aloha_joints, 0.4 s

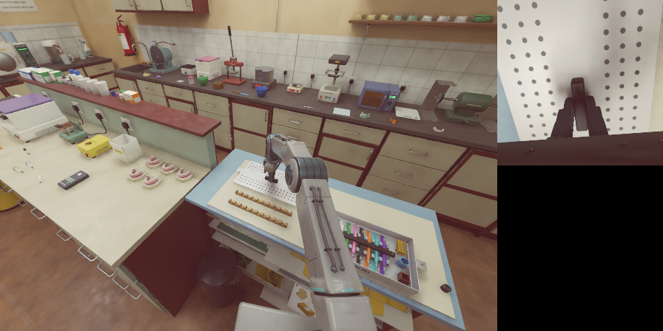R joints -12 67 7 47 -7 66 -54, 736 178 36, 0 0 -100, -95 31 0, 15. Torso joints 554. Base. Camera 7 165 725, 75 14 -64, 18 -98 0
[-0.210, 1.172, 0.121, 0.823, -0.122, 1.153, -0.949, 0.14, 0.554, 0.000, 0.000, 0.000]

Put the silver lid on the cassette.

[-0.210, 1.153, 0.122, 0.830, -0.123, 1.163, -0.951, 0.00, 0.554, 0.000, 0.000, 0.001]
